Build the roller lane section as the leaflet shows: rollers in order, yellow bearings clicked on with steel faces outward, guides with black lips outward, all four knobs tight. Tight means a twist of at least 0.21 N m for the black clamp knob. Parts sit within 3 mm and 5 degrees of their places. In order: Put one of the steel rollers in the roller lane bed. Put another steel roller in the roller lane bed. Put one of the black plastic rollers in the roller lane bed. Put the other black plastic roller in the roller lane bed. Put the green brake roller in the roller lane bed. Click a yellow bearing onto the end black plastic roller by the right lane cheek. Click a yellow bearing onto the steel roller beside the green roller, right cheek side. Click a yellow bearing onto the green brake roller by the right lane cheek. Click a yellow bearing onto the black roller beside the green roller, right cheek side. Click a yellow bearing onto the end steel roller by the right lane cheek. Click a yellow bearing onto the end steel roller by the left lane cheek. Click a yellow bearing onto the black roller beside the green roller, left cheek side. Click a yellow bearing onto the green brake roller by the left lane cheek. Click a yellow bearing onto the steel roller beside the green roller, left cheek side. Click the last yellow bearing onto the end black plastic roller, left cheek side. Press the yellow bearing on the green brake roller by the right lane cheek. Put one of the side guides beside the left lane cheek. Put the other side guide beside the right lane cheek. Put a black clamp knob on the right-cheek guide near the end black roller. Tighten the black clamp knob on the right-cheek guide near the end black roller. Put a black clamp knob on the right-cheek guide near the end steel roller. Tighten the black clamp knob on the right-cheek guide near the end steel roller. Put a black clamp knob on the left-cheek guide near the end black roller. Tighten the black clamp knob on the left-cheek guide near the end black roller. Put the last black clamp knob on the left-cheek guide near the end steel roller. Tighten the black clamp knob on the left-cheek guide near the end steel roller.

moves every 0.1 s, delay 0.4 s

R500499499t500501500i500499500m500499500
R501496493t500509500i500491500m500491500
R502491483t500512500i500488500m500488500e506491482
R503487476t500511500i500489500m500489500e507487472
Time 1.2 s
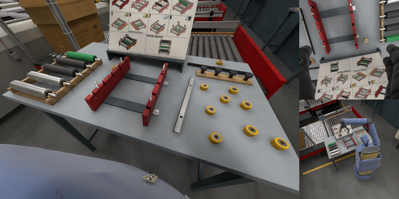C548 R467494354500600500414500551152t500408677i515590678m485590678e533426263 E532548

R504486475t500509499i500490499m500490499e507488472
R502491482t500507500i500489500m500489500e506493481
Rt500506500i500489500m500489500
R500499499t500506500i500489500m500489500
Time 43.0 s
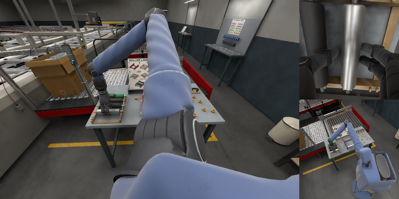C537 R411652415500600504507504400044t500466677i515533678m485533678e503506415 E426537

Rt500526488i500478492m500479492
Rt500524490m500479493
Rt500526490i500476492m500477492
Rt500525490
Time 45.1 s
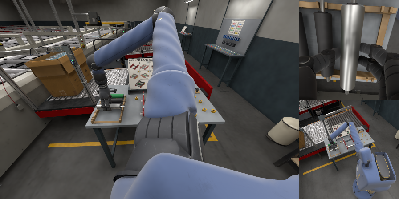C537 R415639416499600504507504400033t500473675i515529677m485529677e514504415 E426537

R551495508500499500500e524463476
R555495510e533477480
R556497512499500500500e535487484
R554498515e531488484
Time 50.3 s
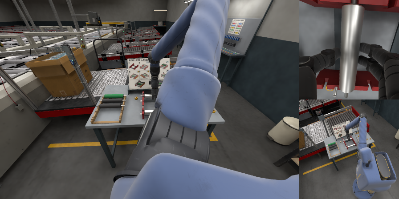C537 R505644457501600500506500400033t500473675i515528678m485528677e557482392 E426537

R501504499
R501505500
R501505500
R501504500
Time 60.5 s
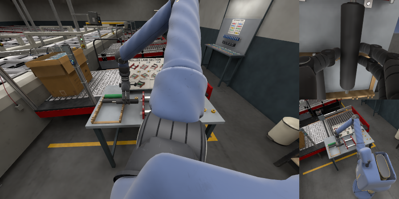C537 R451637430499599486507486401033t500473675i515528678m485528678e534486403 E426537

R558495495495500499500
R558496495495500499500
R556497495495500499500
R542504496496500499500
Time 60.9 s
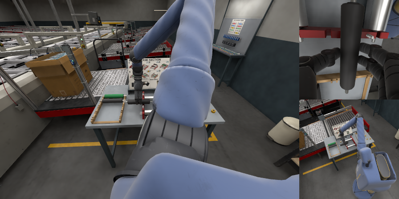C537 R475636428500598478507478403033t500473675i515528678m485528678e546479395 E426537

R526511498
R511510499499499499500
hold
R500498498500500499500
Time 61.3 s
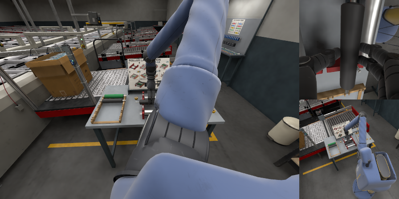C537 R500636426500596471506471405033t500473675i515528678m485528678e553474388 E426537

hold
hold
R500498498
R499498498501500499500
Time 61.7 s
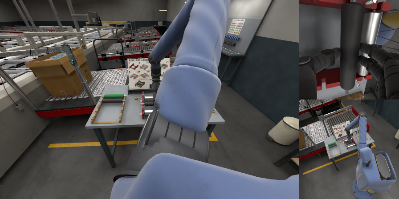C537 R507640426501595469507469405033t500473675i515528678m485528678e554475389 E426537

R499500498
R499502498
R500503499
R501504499
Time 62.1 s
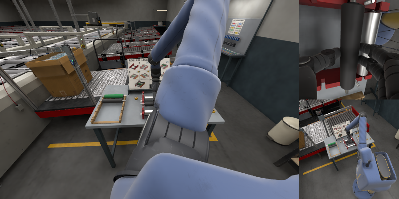C537 R507640426501595469506469405033t500473675i515528678m485528678e554475389 E426537

R501504499
R500503499
R500503499
R501503498
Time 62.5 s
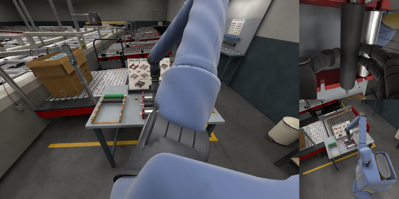C537 R506641426502595470506469405033t500473675i515528678m485528678e553476390 E426537

R501504498
R500504499t500526490i500477492
R500504499
R501503499
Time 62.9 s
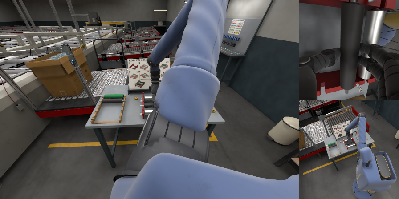C537 R506644426502595470506469405033t500473675i515528678m485528678e553477391 E426537

R501503499
R501502499
hold
hold
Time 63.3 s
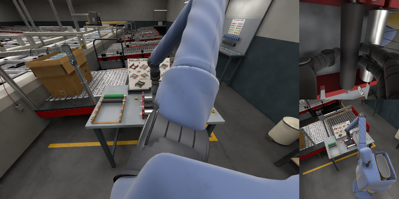C537 R506646426502595469506469405033t500472676i515528677m485528678e553479392 E426537

R500498499t500524491i500479493m500479493
Rt500511497i500490498m500490498
Rt500499500i500501500m500501500
R501497499t500498500i500502500m500502500
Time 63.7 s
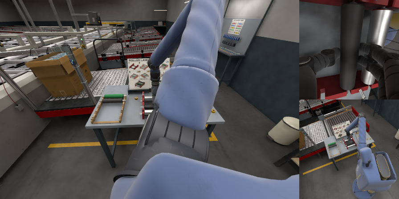C537 R506648426502595469506469405033t500472676i515528677m485528677e553480393 E426537

Rt500497500i500503500m500503500
Rt500498500i500503500m500503500
Rt500498500
hold
Rt500498500i500501500m500501500
Rt500498500i500501500m500501500
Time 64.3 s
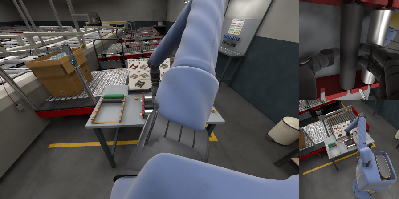C537 R506648426502595470506469405038t500469676i515530678m485530678e553480393 E426537

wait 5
R500499499t500499500
R500500499
hold
hold
hold
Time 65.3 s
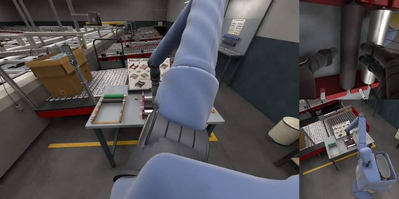C537 R506648426502595470506469405045t500466676i515533678m485533678e553480393 E426537

R500487502
R498475506i500501500m500501500
R485468509503500500500
R469468510505500500500
R454477512506500500500
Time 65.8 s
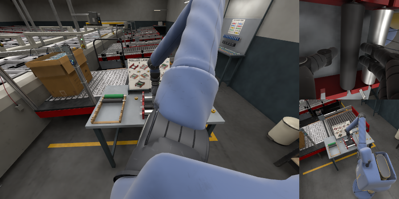C537 R506648426502595470506469405045t500465676i515533678m485533678e553480394 E426537

R444490513506500501500
R440498514506500501500e477516520
R439499514507501501500e473516520
R440498512508501501500
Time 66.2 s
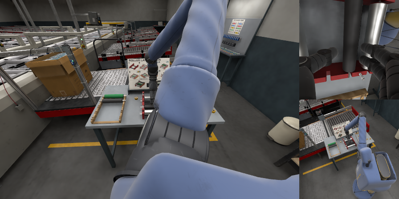C537 R499636430502596474506473404046t500465676i515534678m485534678e551474390 E426537

R440497512508500501500
R440497513508500501500
R441498513508500501500e464516518
R444499512508500501500e466517517
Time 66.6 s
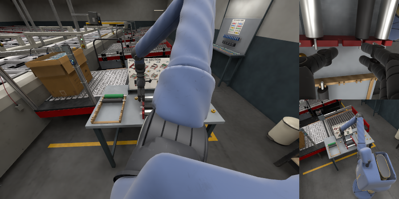C537 R474634436502598482506482402046t500465676i515534678m485534678e542478396 E426537

R446498511508500501500e469520517
R450498511507500501500e476529519
R453498510506500502500e482540522
R457499510505500501500e482540521
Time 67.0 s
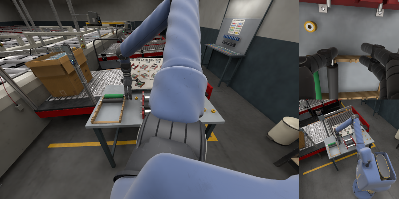C537 R452633441501600492506492401046t500465676i515534678m485534678e528484403 E426537

R464499508504500501500e476524513
R473500505503500501500
R487499501
hold
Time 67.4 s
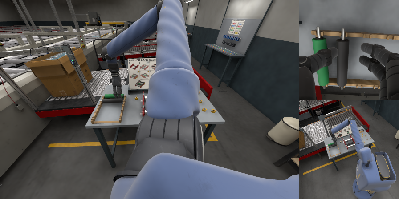C537 R426633447500600502506502400046t500465676i515534678m485534678e518495410 E426537

hold
R501498499
R498501499
R493510499
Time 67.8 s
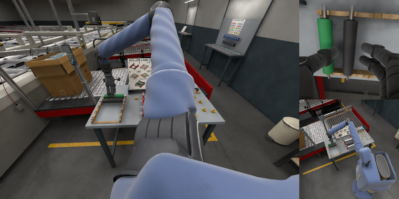C537 R414634450500600506506506400046t500465676i515534678m485534678e509500413 E426537

R490520500501500500500
R489529500
R491531500
R496527501500499501500
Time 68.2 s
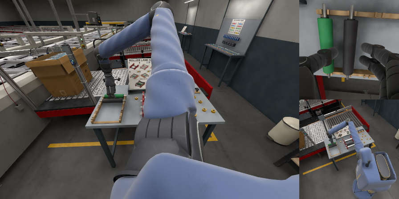C537 R414634450499600506506506400046t500465676i515534678m485534678e509500413 E426537

R500518500
R502507499
R501500498501500501500
hold
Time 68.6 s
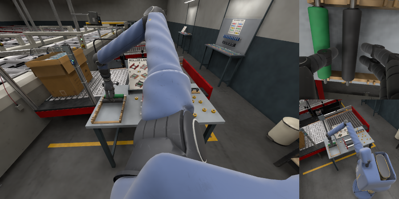C537 R409646450500600507506507400046t500465676i515534678m485534678e501505415 E426537

Rt500505500i500494500m500494500
R500498499t500511500i500488500m500488500
Rt500511500i500488500m500488500
Rt500499500i500499500m500499500
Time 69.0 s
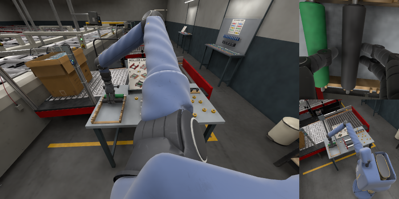C537 R409652451499600507507507400046t500465676i515534678m485534678e500508416 E426537

Rt500507497i500493497m500493497
Rt500518492i500485494m500485494
Rt500527488i500477491m500477491
Ri500478492m500478492
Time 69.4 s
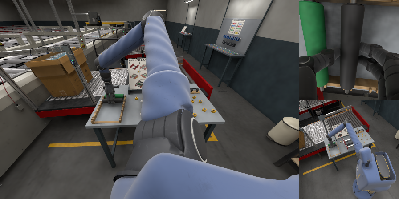C537 R409652450499600507507507400035t500471677i515529679m485529679e500508416 E426537

Rt500527490i500476492m500476492
Rt500526490
hold
hold
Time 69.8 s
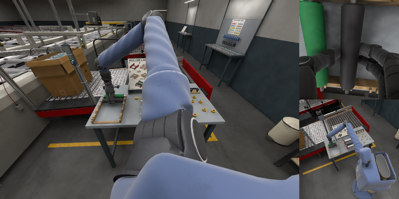C537 R409652450499600507507507400033t500473675i515529678m485529678e500508416 E426537

R501485499
R502472499499500500500
R510459501497500500500
R521455503496500500500
R531460505495500500500e525484493
